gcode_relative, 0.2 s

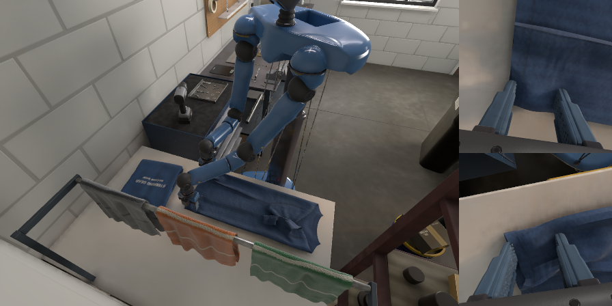R 450 8 843, 0 0 -100, -65 76 0, 49. L 624 154 837, 0 0 -100, -64 76 0, 48. Base. Camera 720 790 1902, -31 -60 -74, -88 48 -2

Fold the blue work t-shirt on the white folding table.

T1 G91 G1 X-0.5 Y0.2 Z-1.0
T2 G91 G1 X0.0 Y0.0 Z0.0 A0.0 B0.0 C0.0 S48.0
